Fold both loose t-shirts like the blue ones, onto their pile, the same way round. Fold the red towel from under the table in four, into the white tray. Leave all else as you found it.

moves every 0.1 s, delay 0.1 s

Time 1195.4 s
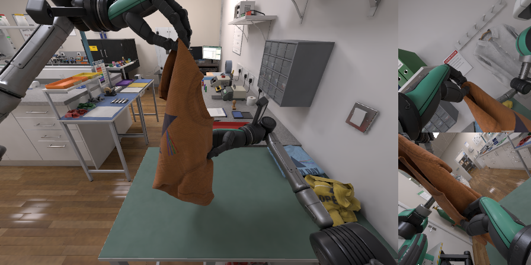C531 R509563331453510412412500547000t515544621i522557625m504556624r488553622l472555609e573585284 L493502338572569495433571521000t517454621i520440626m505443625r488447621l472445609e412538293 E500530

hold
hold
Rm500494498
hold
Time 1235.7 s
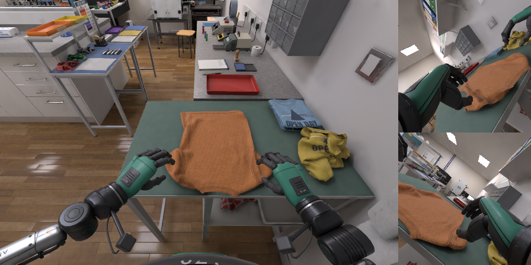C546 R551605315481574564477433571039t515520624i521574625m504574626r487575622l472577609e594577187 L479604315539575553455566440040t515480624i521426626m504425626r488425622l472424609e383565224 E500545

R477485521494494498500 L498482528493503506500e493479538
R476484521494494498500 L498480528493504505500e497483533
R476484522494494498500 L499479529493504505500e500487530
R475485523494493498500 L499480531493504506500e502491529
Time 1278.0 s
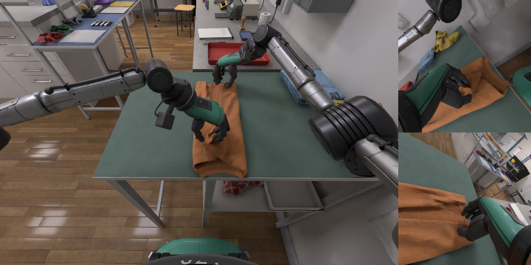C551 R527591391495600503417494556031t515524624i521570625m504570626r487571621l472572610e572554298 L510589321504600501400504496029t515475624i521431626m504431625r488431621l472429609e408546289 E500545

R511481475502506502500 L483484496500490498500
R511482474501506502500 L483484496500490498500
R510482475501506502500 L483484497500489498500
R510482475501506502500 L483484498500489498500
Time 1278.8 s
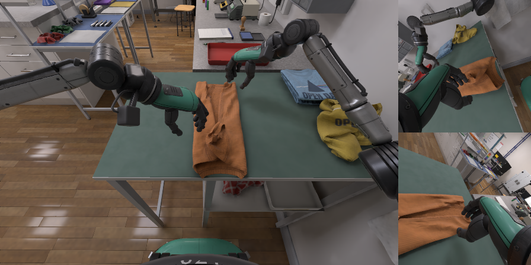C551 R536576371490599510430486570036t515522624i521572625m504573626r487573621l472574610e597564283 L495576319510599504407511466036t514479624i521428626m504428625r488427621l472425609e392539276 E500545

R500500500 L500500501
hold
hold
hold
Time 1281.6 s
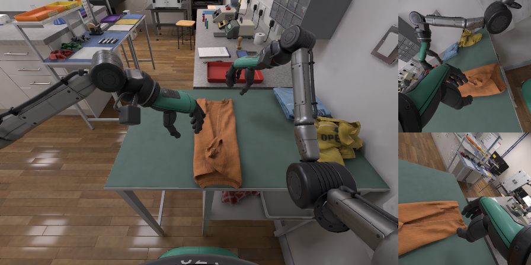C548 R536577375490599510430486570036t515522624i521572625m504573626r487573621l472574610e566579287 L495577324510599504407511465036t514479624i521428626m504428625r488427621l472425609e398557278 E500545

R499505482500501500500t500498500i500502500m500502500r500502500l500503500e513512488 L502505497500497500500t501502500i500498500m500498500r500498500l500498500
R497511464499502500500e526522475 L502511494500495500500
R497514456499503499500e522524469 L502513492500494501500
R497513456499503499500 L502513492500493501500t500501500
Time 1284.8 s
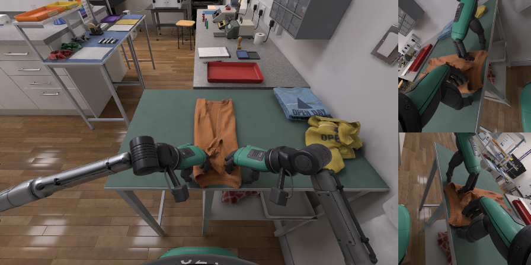C548 R534613310494600504421493561039t515520624i521574625m504574625r487575622l472577610e584600224 L501613312506600504421507439040t515481624i521426626m504426625r488425621l472423609e399572268 E500545

Li499500499
hold
Rt501502500i500499500m500499500r500495500l501495500 Lt500498500i500502500r500505500l500505500
Rt501506499i500497499m500498499r500494500l501494500 Lt500493499i500504500m500501500r500507500l500506500
R500501500t501511498i500494499m500497499 Lt500498500i500499500m500501500r500502500l500502500
Rt501510498m500497499l500497500 Lt500495500i500502500m500502500r500502500l500502500
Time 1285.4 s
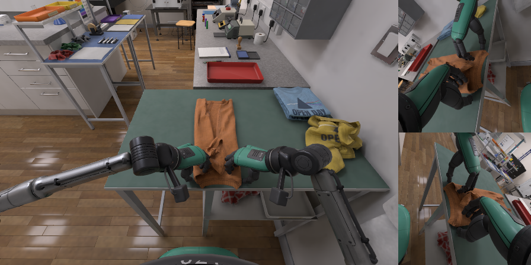C548 R534613310494600504422493562032t516525623i521572625m504573625r487570622l473572610e584600224 L501613312506600504421507439034t515477624i521428625m504427625r488431621l472428609e399572268 E500545

Rt501512497i500493499m500496499r500498500 Lt500500501r500499500l500499500
Rt501512497i500492498m500495499r500498500l500498500 Lt500498500i500501500m500501500r500502500l500502500
Rt500508499i500493499m500495500r500497500l500498500 Lt500493498i500504499m500503499r500503500l500503500
Rt500501501i500497500r500497500l500497500 Lm500503500l500504500
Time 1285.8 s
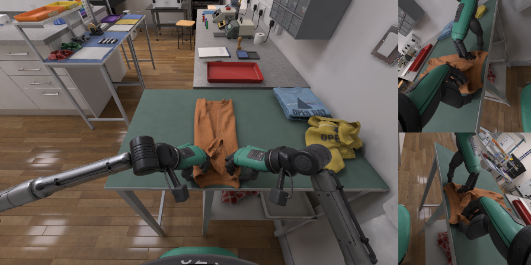C548 R534613310494600504422493562014t517538620i521565623m504569624r487568621l473570610e584600224 L501613312506600504421507439032t515475624i521428625m504427625r488431621l472429609e399572268 E500545

Rm500497500r500497500l500496500 Lt501491498i500506499m500504499
Rt499497501r500496500l500496500 Lt501489497i500507499m500504499
Ri500499500m500498500l500497500 Lt501485496i500509498m500505499r500501500l500501500
Rt499498501l500498500 Li500508498m500504499r500502500l500502500
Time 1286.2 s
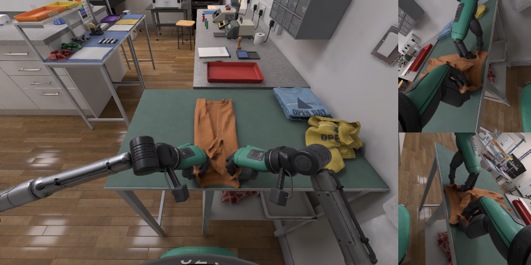C548 R534613310494600504422493562014t516536622i521564624m504566624r487563622l473565610e584600224 L501613312506600504421507439011t516461621i521436624m504433624r488433621l472432609e399572268 E500545

Rt500504499i500497500m500497500 Lt501491497i499507498m500505499r500503500l500503500
Rt501508498i500495499m500496500r500499500 Lr500504500l500503500
Rt501513496i500492498m500495499r500498500l500499500 Lt501494498i500506499m500504500l500503500
Ri500492498m500495499r500498500l500498500 Li500507499
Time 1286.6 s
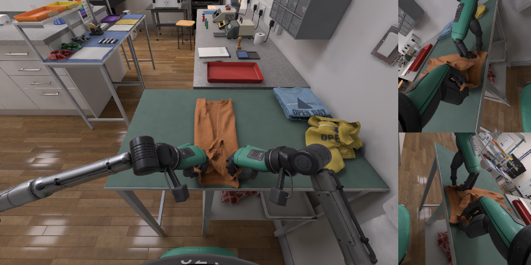C548 R534613310494600504422493562006t516541621i521561624m504564624r487562622l473564610e584600224 L501613312506600504421507439003t516456619i520438623m504437623r488437621l472435609e399572268 E500545

Rt501509497i500493499m500495499r500497500l500497500 Lt501493498m500503500r500502500l500502500
R500501499i499493498m500495499 L500501500t501492497i500508498m500504499r500503500l500502500
Rt501509496i499492498r500497500l500498500 Lt501491497i500509498l500502500
Rt501510496m500495499r500497500l500498500 Lm500504499r500502500l500502500
Ri500491498 Lt501490496i499509497r500502500l500502500
Rt501511496i500491497m500495499l500498500 Lt501489496i499510497m501505499r500502500l500502500
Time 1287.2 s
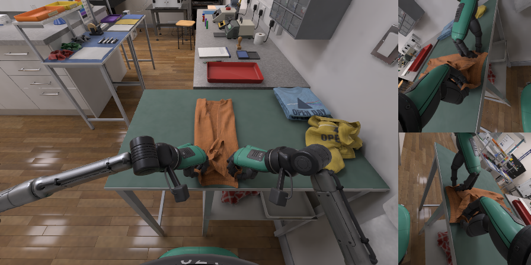C548 R534613310494600504422493562001t516543621i521558624m504559624r487558622l472559610e584600224 L501613312506600504421507439002t516456621i521439625m504439624r488442622l472440609e400572268 E500545

Rr500498500 Lr500502500
Rt502512495i499490497m500495499r500497500l500498500
Rt502513495 Lt501488495i500511496r500502500l500501500
Rm501494498 Lm500505498
R501502500i500489496r501497499l500498500 Ll500501500
Rt502514494
Rm500494498
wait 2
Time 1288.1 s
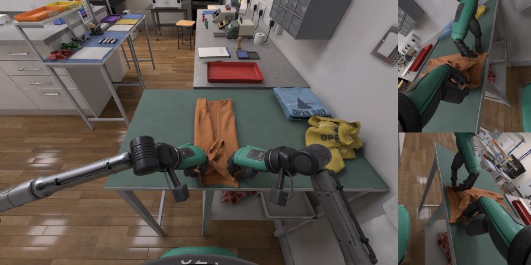C548 R534613310494600504421493561000t516543622i521558625m504558625r488555622l472556610e584600224 L501613312506600504421507439002t517456621i522440625m504440624r488443622l472442609e400572268 E500545

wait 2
R501496500500501500500 L500495500501499500500
R502490501501502500500 L499489500501499499500
R502486502501503501500 L499486501501498499500
R501485502501503501500 L499486501501498499500
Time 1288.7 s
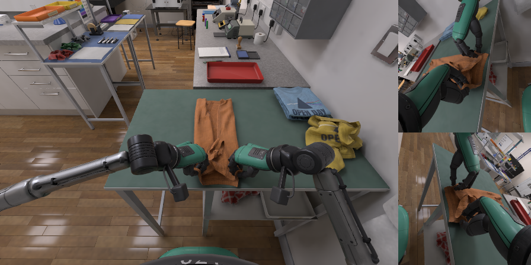C548 R534609311493600505423491563000t516543622i521558625m504557625r488554622l472556610e584600225 L501610313507600505422509437001t517456621i522440625m504440624r488444622l472442609e399572268 E500545

R501486502501503501500 L500485501501499499500
R501487502501503501500 L500486502501499499500
R500491501500502501500i499488496 L500492501
Rr500499500
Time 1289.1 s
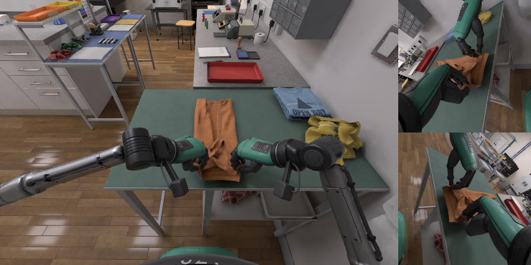C548 R535604311492599507426490566000t516543622i521558625m504557625r488554622l472556610e584601226 L501605313508599507424510436001t517456621i522440625m504440624r488444622l472442609e399571269 E500545

hold
Rt501515494m500495498l500499500 L500499500
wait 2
Rm501494498r500499500
Ri499487496
R500496503503500500500t502516493l500499500 L500496502502500500500
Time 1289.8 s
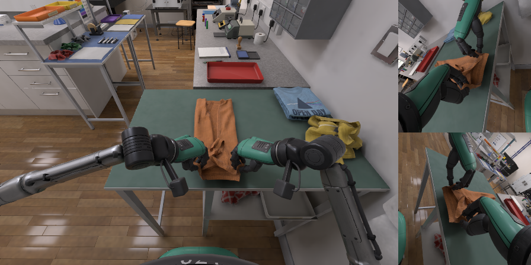C548 R535604311492599506426490566000t516543622i521558625m504557625r488553622l472555610e584601227 L501604313508599507424510436001t517456621i522440625m504440624r488444622l472442609e399570269 E500545

R500489508508501500500m500494497 L500489508508500500500
R501483512512502499500i500487495m500494497r500499500 L500483512512499500500
R501481514513502499500t502517493e496502500 L500481512513499500500
R500481514514501500500 L500481512513500501500
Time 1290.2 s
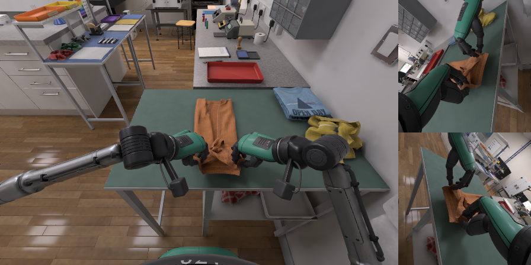C548 R535599316493598519427482566000t516543622i521558626m504556625r488552622l472554610e583601227 L501599317508598519424518438001t517456621i522439625m504440624r488444622l472442609e398570269 E500545

R500481514514501500500 L499482513513500501500
R500484515512501500500l500499500 L500483514513500500500
R500487516511501500500 L501486515512500500500
R501489516510501500500 L501489516510500500500e500497504
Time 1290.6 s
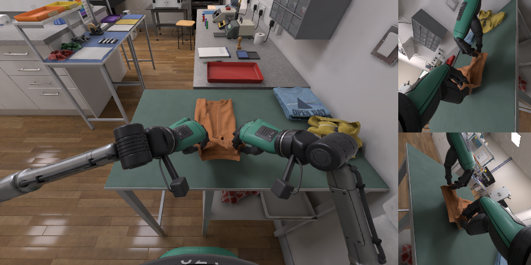C548 R535592322493593536428471563000t516543622i521558626m504556625r488551622l472553610e582601228 L501592323507593536424528442001t516456621i522439625m504440624r488444622l472442609e398569270 E500545

R501489517509500500500 L500490517509500500500
R501490517509500500500 L500490516509500500500
R500490517510500500500 L501490516509500500500
R500490517510500500500 L501490517509500500500
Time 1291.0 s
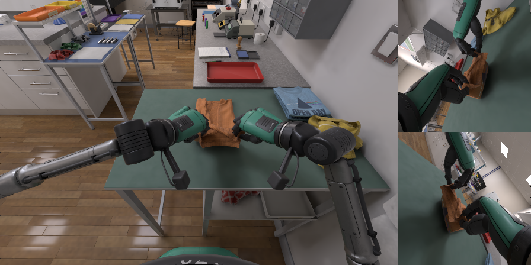C548 R535587330494587549428462558000t516544622i521558626m504556625r488551622l472553610e582601230 L501587331507587549424536446001t516456621i522439625m504440624r488444622l472442609e399568271 E500545

R501490517509500500500 L501490517509500500500
R501491517509500500500 L500491517509500500500
R501494519508500500500e496501507 L500494518508500500500
R501496520507500500500 L500496519507500500500
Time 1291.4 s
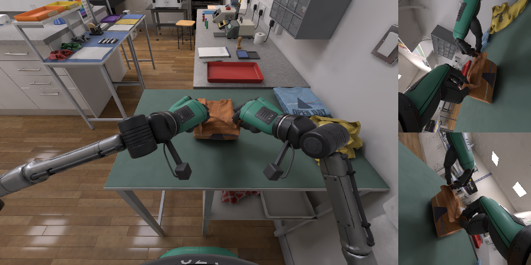C548 R535582338494579560428454552000t516544622i521558626m504556625r488551622l472553610e582601233 L502582339506580560423543452001t516456621i522439625m504440624r488444622l472442609e400569272 E500545

R500497520507500500500 L500497520507500499500
R501497520507500500500m500494498 L500497520507500499500
R501496520507500500500 L501497519507500500500
R501496520507500500500i499486495 L501496519508500500500
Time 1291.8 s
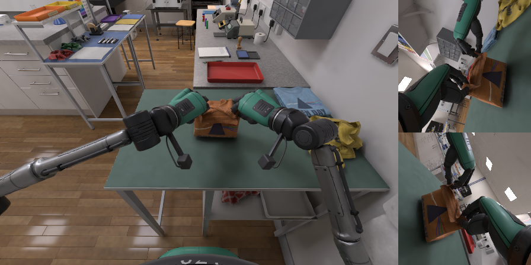C548 R536581347494573568428449547000t516544622i521558626m504556625r488551622l472553610e581602238 L502581348507573568424548456001t516455621i522439625m504440624r488444622l472442609e402570273 E500545

R501497520507500500500m501494497r500499500 L500496520508500500500
R501498521506500500500t501517493 L500498520506500500500
R501501522504500500500 L501501521
R501503522502500500500e496499514 L501503522502500500500
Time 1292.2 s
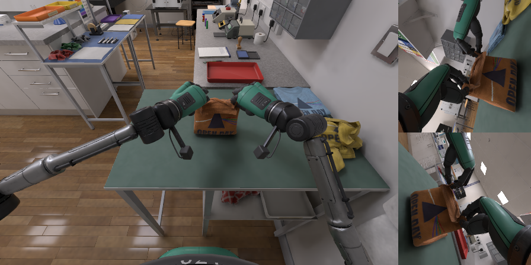C548 R536579357494566575428445542000t516544622i522558626m504555625r488550622l472553610e581601243 L502579357507565575423552462001t516455621i522439625m504440624r488444622l472442609e404571275 E500545

R501504522502500500500i499485494l500499500 L501504522
R500504522 L500504522501500500500
R501504522501500500500 L501504521501500500500
R501503522 L501504521502500500500e508498508
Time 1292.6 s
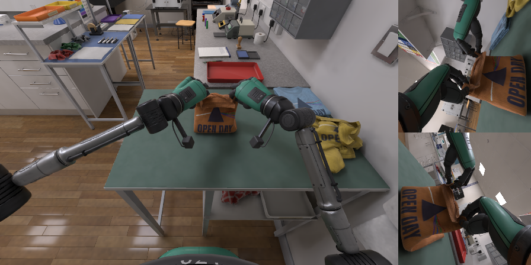C548 R536581367494564577428444541000t517544623i522558626m504555625r488550622l472552610e580600250 L502581367507564576423552463001t516455621i522439625m504440624r488444622l472442609e408571278 E500545

R501504522501500500500 L501503522
R501506521502500500500 L501505521
R501509519 L501509519
R501511519 L501511519
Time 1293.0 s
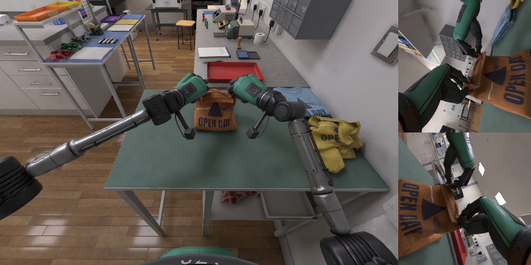C548 R537583377493563578428443540000t517544623i523558626m504555625r488550622l472552610e580597257 L503583376507563577423553464001t516455621i522439625m504440624r488444622l472442609e412571282 E500545

R501512519 L501512519
R501512518 L500512518
R501512518 L500512518
R501510514 L500509515
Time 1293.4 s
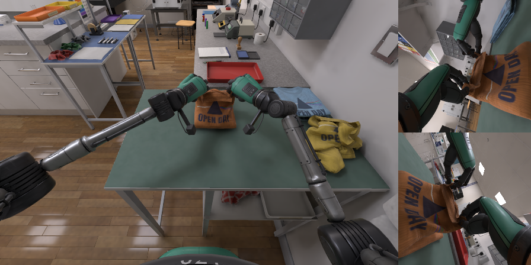C548 R537588385493562578428443539000t517544623i523558626m504555625r488550622l472552610e580595262 L503588384507563577423553464001t516455621i522439625m504440624r488444622l472442609e416571284 E500545

R501504507 L501504507
L500500501
hold
hold
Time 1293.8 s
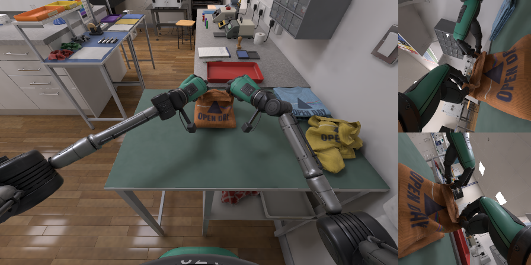C548 R537591389493562578428443539000t517544623i523558626m504555625r488550622l472552610e580594265 L503591388507563577423553464001t516455621i522439625m504440624r488444622l472442609e419572285 E500545

hold
R500504505 L500504505
R501508510e495498506 L500508510
R502510512e496498507 L500509512
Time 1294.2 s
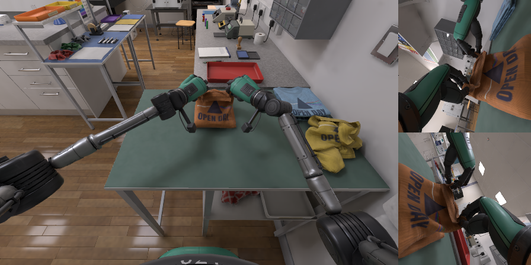C548 R537591390493562578428443539000t517544623i523558626m504555625r488550622l472552610e580594265 L503592389507563578423553464001t516455621i522439625m504440624r488444622l472442609e420572286 E500545

R501509511e499496508 L499509511
R501509511 L500509511
R502508511 L499509511
R502509508 L500509508
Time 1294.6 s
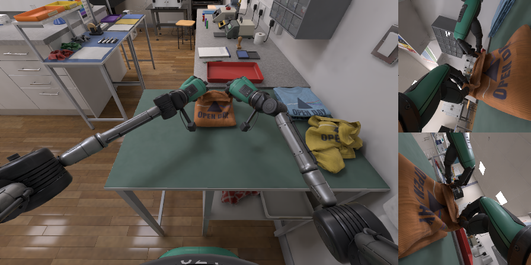C548 R538595395493562578428443539000t517544623i523558626m504555625r488550622l472552610e579592269 L503596394507563577423553464001t516455621i522439625m504440624r488444622l472442609e423572287 E500545

R502508507 L500508506
R501508506 L500508506
R500509506 L500509506
R500508506 L499509506
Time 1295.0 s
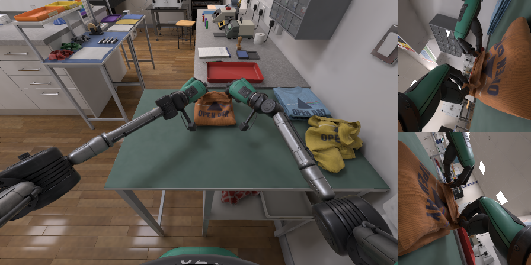C548 R538599398493562578428443539000t517544623i523558626m504555625r488550622l472552610e579590271 L503600398507563577423553464001t516455621i522439625m504440624r488444622l472442609e427573288 E500545

R501507505 L500508506
R501505503
hold
hold
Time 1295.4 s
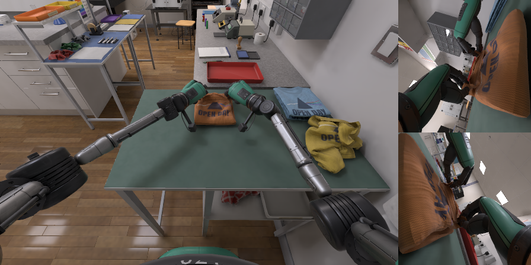C548 R538603401493562578428443539000t517544623i523558626m504555625r488550622l472552610e578589273 L503603400507563577423553464001t516455621i522439625m504440624r488444622l472442609e429574289 E500545

L499500500
hold
hold
hold
hold
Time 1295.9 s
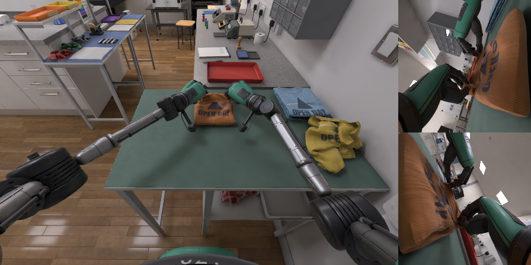C548 R538603401493562578428443539000t517544623i523558626m504555625r488550622l472552610e578589273 L503603400507563577423553464001t516455621i522439625m504440624r488444622l472442609e430574289 E500545

hold
R500494495501500500500 L500494495502500500500
R500489491502499500500 L500489491503501500500
R500488489502499500500 L500487489
R499487489502499500500 L500487489502501500500
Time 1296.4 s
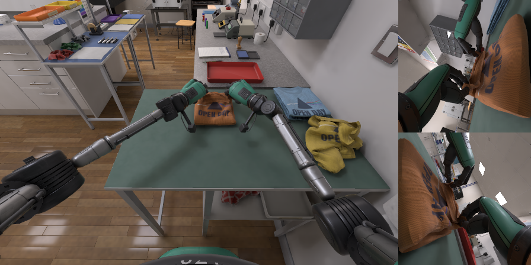C548 R538600398493561579428442538000t517544623i523558626m504555625r488550622l472552610e579590271 L503600398507561579423554466001t516455621i522439625m504440624r488444622l472442609e428575287 E500545

R499488489502499500500 L500488489502501500500
R499488490502499500500 L499488489502501500500
R499488490503499500500 L500488489503501500500
R499488489503498500500 L500488489503501500500
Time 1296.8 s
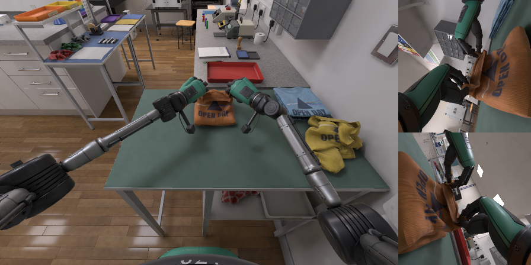C548 R538594393492558581427441534000t517544623i523558626m504555625r488550622l472552610e582592267 L503594392509558581423555469001t516455621i522439625m504440624r488444622l472442609e423575284 E500545

R499488487505498500500 L500488488505502499500
R500489486507498501500 L499488486507502499500
R500489485508498501500 L499490485508502500500
R500489485508498501500 L499489485508502499500
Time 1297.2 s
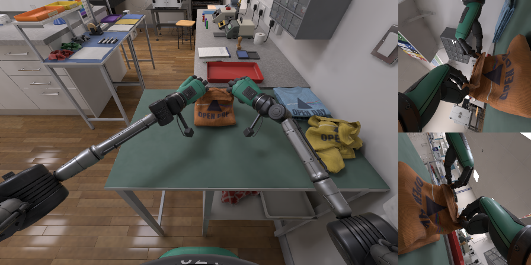C548 R538589388489551585427438528000t517544623i523558626m504555625r488550622l472552610e585593263 L503589387511551585422558475001t516455621i522439625m504440624r488444622l472442609e420578281 E500545

R500490485508497501500 L499489485508503499500
R500490486508497500500 L499490486508503500500
R500490486508498500500 L499490486508502499500
R500491487508498501500 L499491487508502499500
